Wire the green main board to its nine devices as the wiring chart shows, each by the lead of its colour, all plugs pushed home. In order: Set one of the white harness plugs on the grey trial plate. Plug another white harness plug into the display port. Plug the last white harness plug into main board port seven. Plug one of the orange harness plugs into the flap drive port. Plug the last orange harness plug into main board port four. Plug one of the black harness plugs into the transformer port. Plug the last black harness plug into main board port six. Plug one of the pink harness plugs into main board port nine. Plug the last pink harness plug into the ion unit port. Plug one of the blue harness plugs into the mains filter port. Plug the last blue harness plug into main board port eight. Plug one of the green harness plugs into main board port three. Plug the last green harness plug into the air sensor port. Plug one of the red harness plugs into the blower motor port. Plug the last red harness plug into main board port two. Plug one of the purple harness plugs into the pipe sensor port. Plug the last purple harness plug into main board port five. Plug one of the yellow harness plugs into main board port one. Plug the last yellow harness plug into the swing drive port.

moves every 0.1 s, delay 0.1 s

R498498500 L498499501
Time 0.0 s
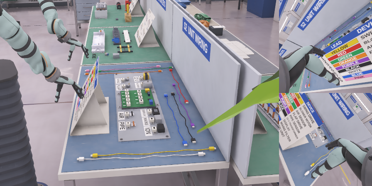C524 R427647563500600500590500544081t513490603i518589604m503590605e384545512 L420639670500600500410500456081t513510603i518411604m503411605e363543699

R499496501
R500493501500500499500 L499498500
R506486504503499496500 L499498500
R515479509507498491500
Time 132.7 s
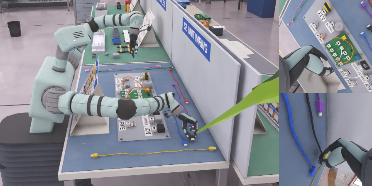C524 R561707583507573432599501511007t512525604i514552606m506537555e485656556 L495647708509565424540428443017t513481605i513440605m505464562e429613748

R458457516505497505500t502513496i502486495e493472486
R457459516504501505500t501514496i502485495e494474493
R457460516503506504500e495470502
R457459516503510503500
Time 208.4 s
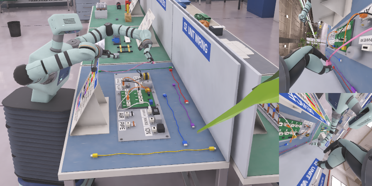C524 R470627640585531542455504589020t513517604i513562605m506537563e376629585 L521674751546581463532524592008t512475605i513447605m505462553e448637821

L480489441510503502500t501492498i501509498
L479491440511500502500i501508498
L478494440510497504500t501491498i501509498
L478497441510494506500t501490497i502511497
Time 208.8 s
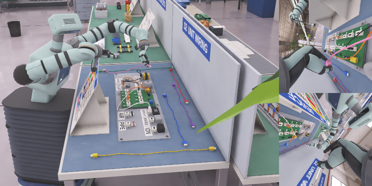C524 R470627640585531542455504589020t513517604i513562605m506537563e376628585 L512670721541587474537510592008t512475604i513447605m505462554e455628806

L477502442509491509500t501488497i502512496m500500499
L477508443507487513500t501487496i502513495
L477519447505483516500t502486496i502514495
L479530453503480519500t502485496
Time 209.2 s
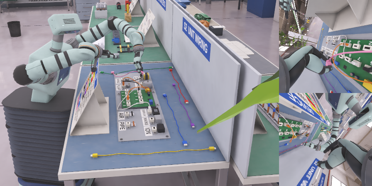C524 R470627640585531542455504589020t513517604i513562605m506537563e376628585 L502671695530595492524501597007t512475604i513448605m505462553e459618783

L483541464502481518500
L489550475500484515500t503486496i502510497
L494549486499489510500t503485496i502512497
L498539495499494505500t502484495i502513496
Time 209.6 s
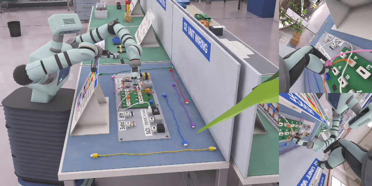C524 R470627640585531542455504589020t513517604i513562605m506537563e376628585 L495689678505600501497499600008t512475605i513448605m505462553e462623764

L500524500t502485495
L499511502t502488496i502512496
L499503501t501492498i501508498
Lt501493498i501507498m500500501
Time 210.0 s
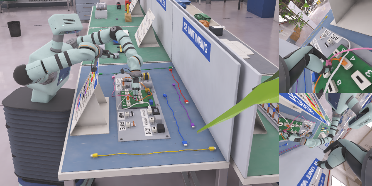C524 R470627640585531542455504589020t513517604i513562605m506537563e376628585 L494701677500600501491499600007t512474604i513447606m505462553e465629761

hold
hold
Lm500500501
hold
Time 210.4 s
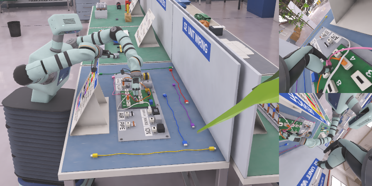C524 R470627640585531542455504589020t513517604i513562605m506537563e376628585 L495702676501600500491500600008t513475604i513447606m505462553e465630761

hold
hold
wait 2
L498499503
hold
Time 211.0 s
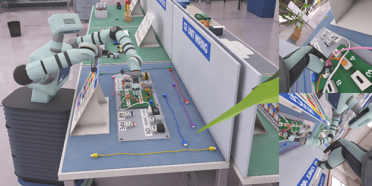C524 R470627640585531542455504589020t513517604i513562605m506537563e376628585 L494702677501600500491500600008t513475604i513447606m505462554e465629761

hold
hold
L501500502500500501500
L502502503
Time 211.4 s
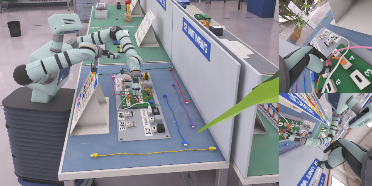C524 R470627640585531542455504589020t513517604i513562605m506537563e376628585 L494702677501600500491500600008t513475604i513447606m505462554e465629761

L504502503499499500500
L507500502
L508496502500500500500
L508494502
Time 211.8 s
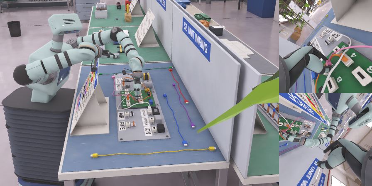C524 R470627640585531542455504589020t513517604i513562605m506537563e376628585 L497703678500600500490500600008t513475604i513447606m505462554e465631762

L508495502
L507496502
L506497501
L504498501
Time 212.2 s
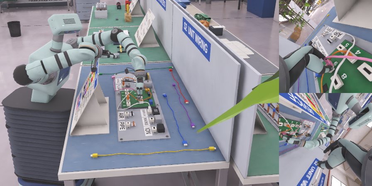C524 R470627640585531542455504589020t513517604i513562605m506537563e376628585 L500702678499600500491500600008t513475604i513447606m505462554e466633761

hold
hold
L499496502
L499494501
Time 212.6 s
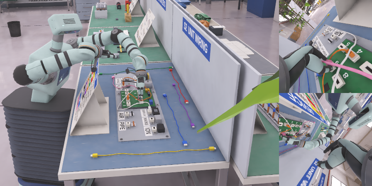C524 R470627640585531542455504589020t513517604i513562605m506537563e376628585 L502701678499600500491500600008t513475604i513447606m505462554e466634761

L499493501
L500493501
L503495502
L506497502
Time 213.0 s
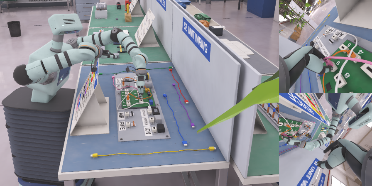C524 R470627640585531542455504589020t513517604i513562605m506537563e376628585 L502699678500600500491500600008t513475604i513447606m505462554e466633761

hold
L501499501
hold
hold
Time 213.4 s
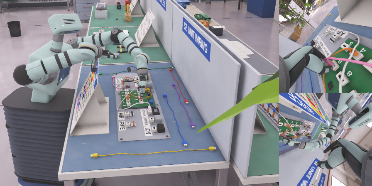C524 R470627640585531542455504589020t513517604i513562605m506537563e376628585 L504699678499600500491500600008t513475604i513447606m505462554e466634760

hold
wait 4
L499499501500500498500
L498499500500500497500
L498499500500500496500
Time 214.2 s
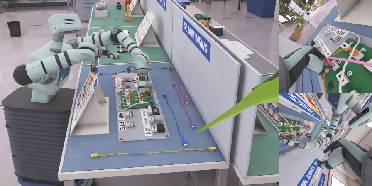C524 R470627640585531542455504589020t513517604i513562605m506537563e376628585 L504700678501600500491500600008t513475604i513447606m505462554e466633760

L499500500500500496500
L499501501
L498502501
L499502501
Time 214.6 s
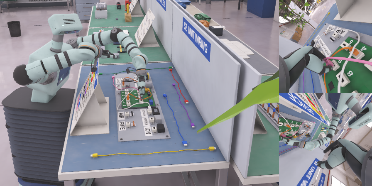C524 R470627640585531542455504589020t513517604i513562605m506537563e376628585 L504700678505600500491500600008t513475604i513447606m505462554e466632760

L499502501
Li501508498
Lt501491498i501509497
Lt501489498i501511497
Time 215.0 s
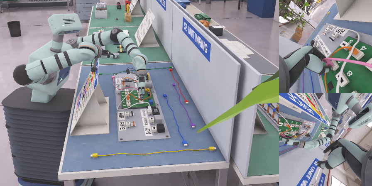C524 R470627640585531542455504589020t513517604i513562605m506537563e376628585 L504701678505600500491500600008t512475604i513447606m505462554e466633760

Lt501488497i502512496m500500499
Lt501487496i502513496
Lt502485495i503514495
L499501501t503479492i504521492
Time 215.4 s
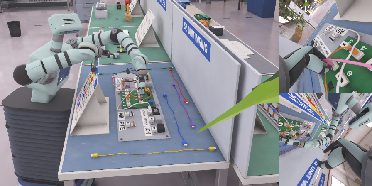C524 R470627640585531542455504589020t513517604i513562605m506537563e376628585 L504701678505600500491500600007t512475605i513447605m505462553e466633760

L498504501t504469485i506530484m500500501
L498505501500502500500t505466483i504534481
L497507502500507500500m500500499
L498507502500507500500t506467483m500500499
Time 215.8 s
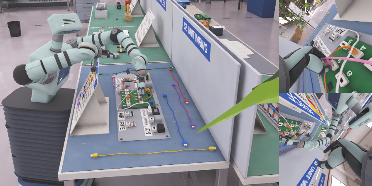C524 R470626640585531542455504589020t513517604i513562605m506537563e376628585 L504701678506600500493501600006t511473604i514448605m505462554e466633760

L498507502501499500500
L498507501501492501500t506466482
L499507500500489501500
L500506500500492500500
